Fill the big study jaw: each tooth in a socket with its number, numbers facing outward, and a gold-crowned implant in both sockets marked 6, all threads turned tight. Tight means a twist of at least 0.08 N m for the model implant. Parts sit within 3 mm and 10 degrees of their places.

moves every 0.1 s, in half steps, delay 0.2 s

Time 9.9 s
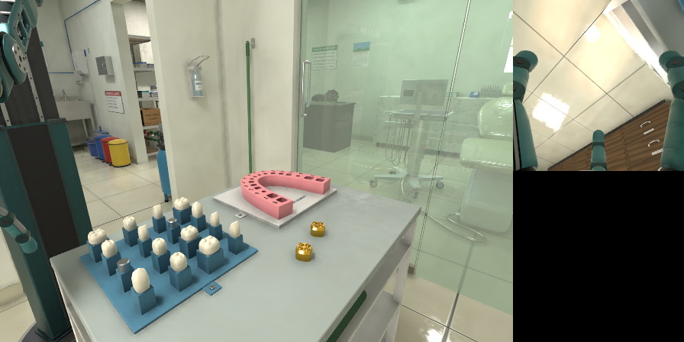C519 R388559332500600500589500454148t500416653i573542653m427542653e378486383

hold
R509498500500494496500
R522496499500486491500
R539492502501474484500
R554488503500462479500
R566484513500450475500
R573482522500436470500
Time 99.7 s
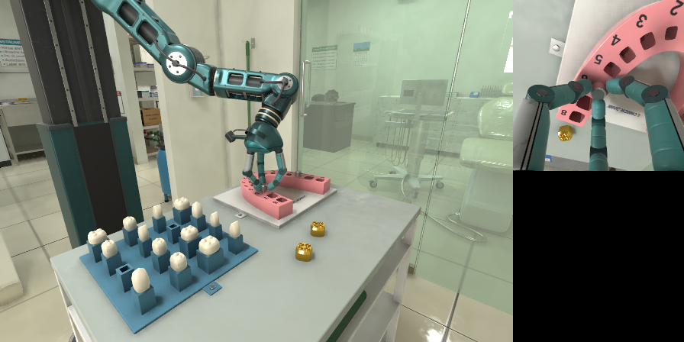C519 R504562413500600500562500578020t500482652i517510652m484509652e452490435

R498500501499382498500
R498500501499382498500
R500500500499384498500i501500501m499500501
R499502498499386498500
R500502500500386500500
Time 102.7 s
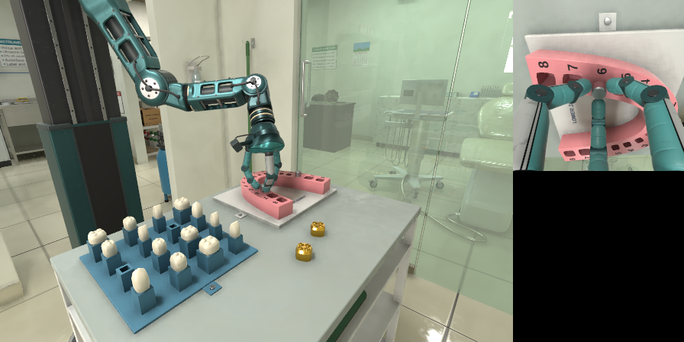C519 R504562413499600501454499589021t500481652i517510652m484509652e431503438

R499500498500418497500
R500502500500450497500t500504500i495497500m504498500
R502500499500494497500t500505500i500500499m505497500
R501502502500536500500t500505500i500500499m501499499
R501502502501574502500t500502498i494497497m505497497
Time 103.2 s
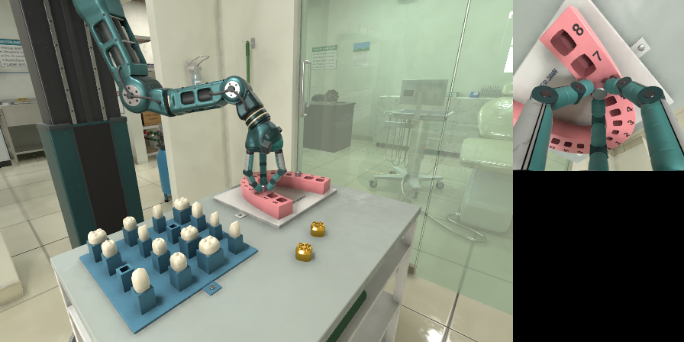C519 R504562412501600500413501549016t500485653i515509653m486508654e424506437

R498502501501600502500t500507496i486492494m512493493
R498502501501612502500t500512493i480489490m517490490
R498500501500618500500t500515492i478488487m520489487
R500500503498618501500t500517491i477487485m521488486
R500500503500618503500t500516491
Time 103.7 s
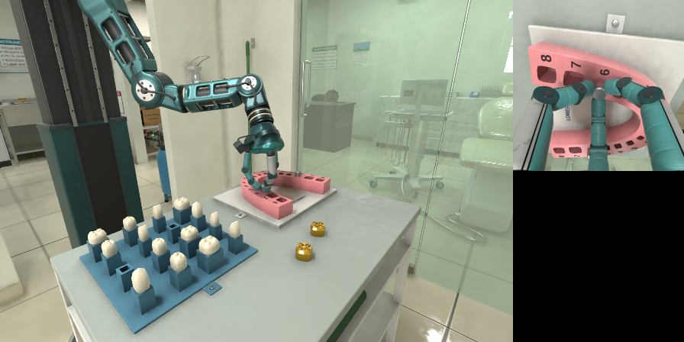C519 R503563412501600501495499600013t500486652i514508652m488507652e435501438

R500500503501618502500
R500500503501614502500t500512494i484491491m515492491
R500498503500590503500t500503499i495497498m505497498
R500498503500558503500t500499500i501500500m499500500
R500500503501516502500t500499500
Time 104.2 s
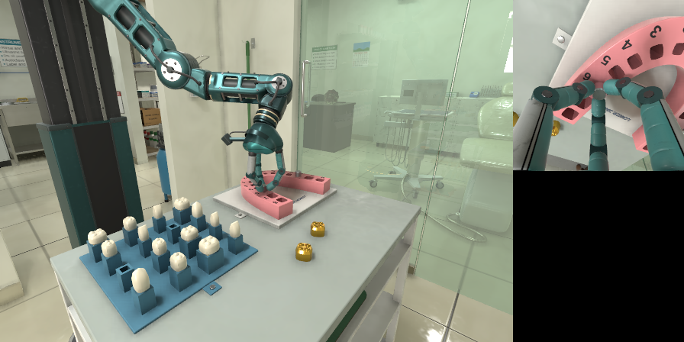C519 R503563412501600500575500566014t500486652i514508653m487507652e453489434

R501500502501472502500t500498500i501501500m499501500
R501500502501428502500i502501500m498501500
R501500502502398499500t500498499
R500500500502386499500
R497500500499382498500t500499499
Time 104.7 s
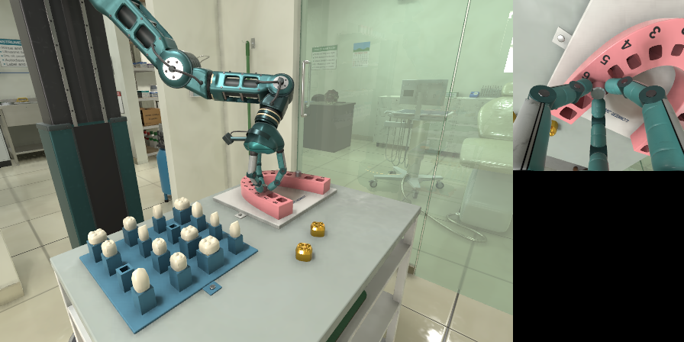C519 R504563413500600501546499589020t500482653i517510653m485509653e447494436

R497500500499382498500
R499500498499382498500m499501500
R499500498499386498500t500500501
R500502500499392498500t500501501i497498500m503498500
R500502500500412497500t500504501i495497500m505497500
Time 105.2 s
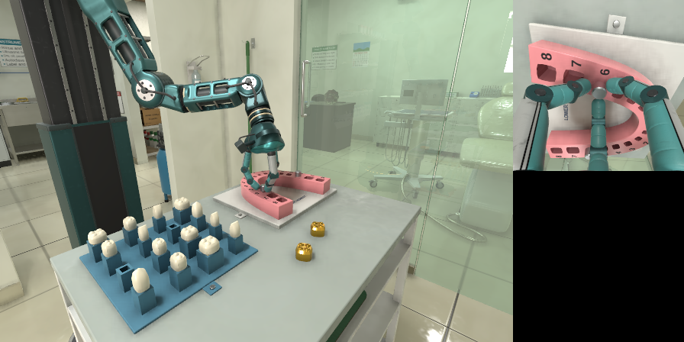C519 R503562413499600500442499581022t500481652i517510653m484509653e429504438

R502500499502440499500t500505500i495497500
R502500499502482499500t500506500i499500499m501499499
R502500499502522499500t500502500i497498499m503498499
R500502500500562500500t500506497i488493494m511494494
R498502501501592502500t500512493i480488489m519489489
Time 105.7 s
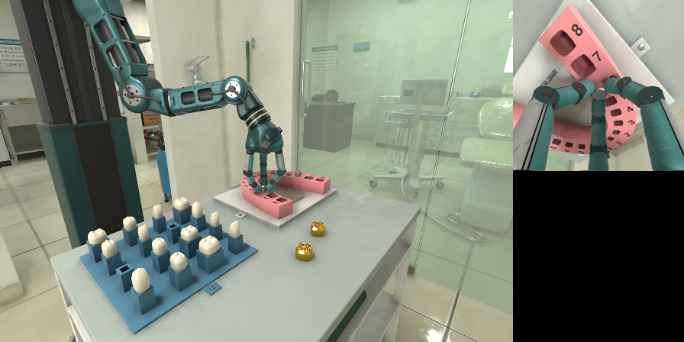C519 R504562412500600500416500554016t500485653i516509654m486508653e424505437

R500500503500610500500t500517490i476486484m524486484
R501500502498616501500m523487485
R501500502498618501500i477487485
R501498502500618500500
R501498502501618502500
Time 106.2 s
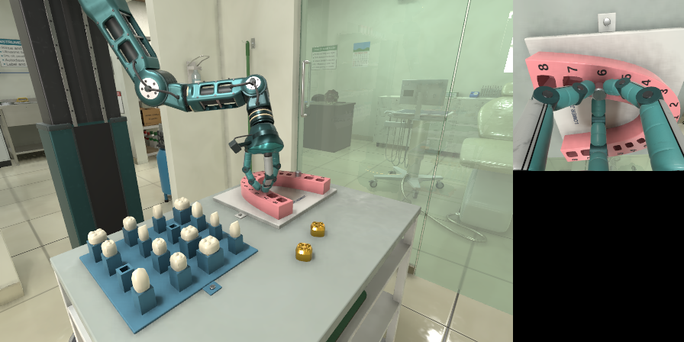C519 R503563412501600500499500600012t500486652i513508653m488507652e438500438

R501498502501618502500t500514493i480489488m519489488
R501498502500598503500t500506497i491495496m508495496
R501498502500572503500t500499500i501500500m499500500
R501498502501542502500t500499500
Rt500499500i501501500m499501500
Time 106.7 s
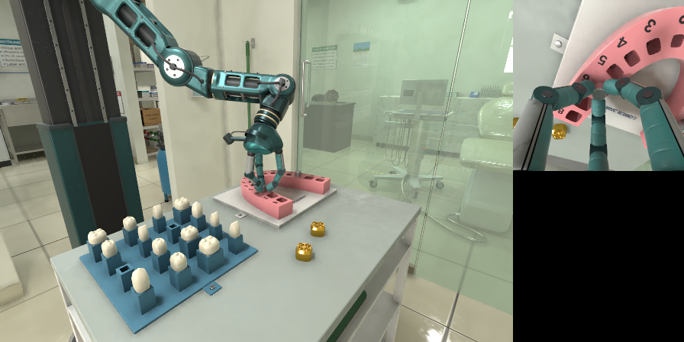C519 R503563412500600499580500560015t500485652i514508653m487508653e454487434

Rt500499499i501501499m498501499
Rt500497499i503502499m497502499
hold
Ri502501500
R500500500500488500500
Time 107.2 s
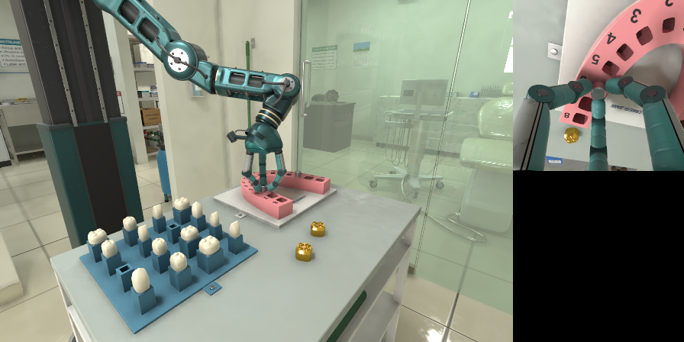C519 R503563413500600500584500554022t500481652i517510652m484509652e456486433

R499500498500470500500
R500502500500438500500
R501500502500404500500i499500500
R498500501500388500500
R497500500499384498500t500500501
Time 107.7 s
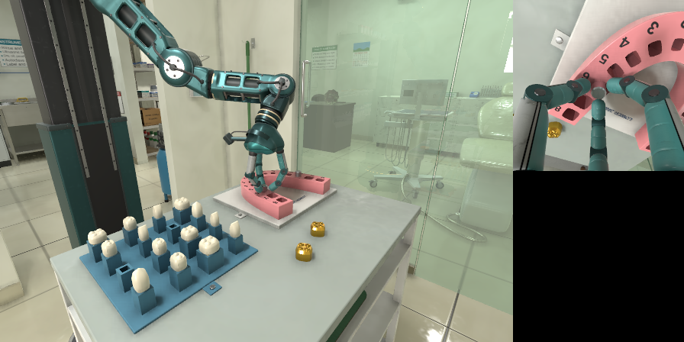C519 R504563413500600501551499586023t500480652i518510652m483510652e449493436

R497500500499382498500
R500500500500382500500
R500502500500384500500
R500502500500388497500t500502500i499500500
R500500500500404497500t500506500i496498500m503498501
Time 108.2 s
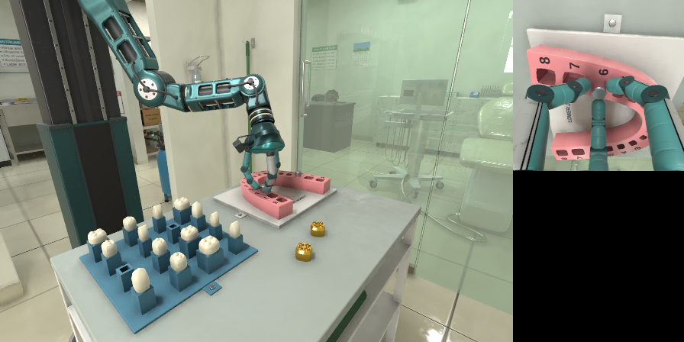C519 R504563413499600500447499585023t500480653i517510652m483510652e430504438

R500498500500430497500
R500500500502470499500t500506500i496497500m504498500
R502500499502510499500t500501500i500500499m505497500
R501502502500552500500t500503498i497498498m503498498
R500502503501586502500t500509495i488493494m511493494
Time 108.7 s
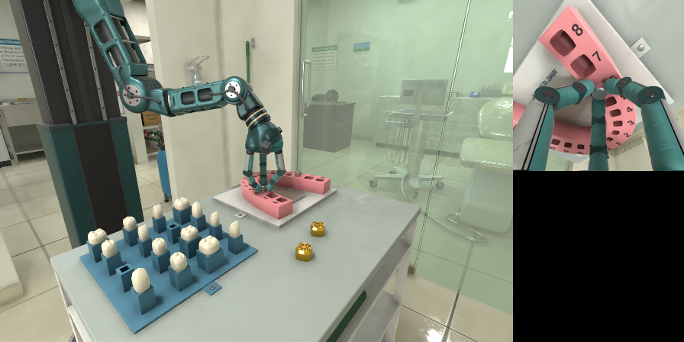C519 R504562412500600500414500552016t500485654i515509653m486508653e424506437

R500502500501606502500t500514493i482490491m516491490
R500502500500614500500t500517492i480489489m518490489
R500500503498618501500t500518491i479488487m520489487
R500500503498618501500t500518490i479487486m520488486
R501500502500618500500
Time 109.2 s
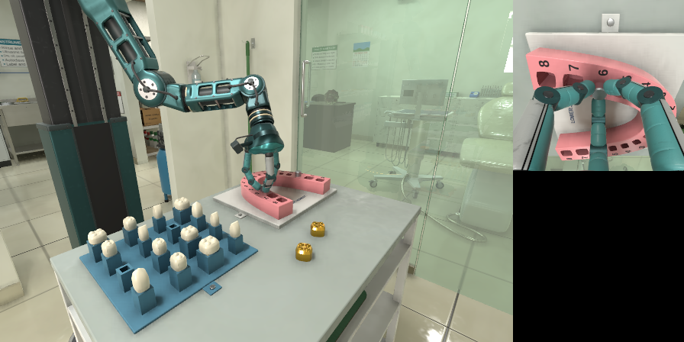C519 R503563412500600501492499600013t500486653i514508652m488507652e437500438

R500500503501618502500
R500498503501604502500t500509495i489493494m511494494
R501498502500580503500t500500501i500500501m500500501
R501498502501542502500t500499500i501500500m499500500
R500500503501500502500t500499500i501501500m499501500
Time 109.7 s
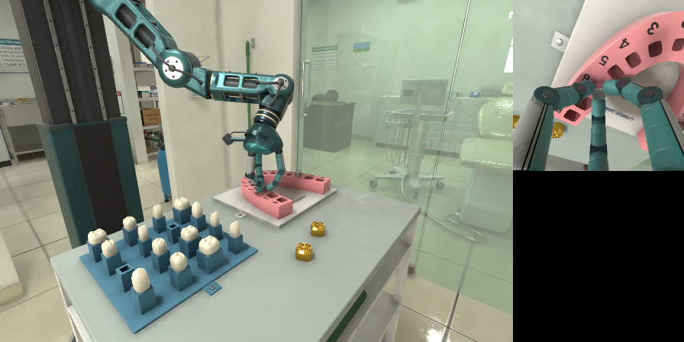C519 R503563412500600499580500559015t500484653i515509653m487508653e454488434

R501500502503454500500t500499499i501501499m498501499
R501500502503414500500t500498499i502501499m498501499
R500502500500390500500t500498499i502501500m498501500
R500500500499382498500i501500500
R498500501499382498500t500498500
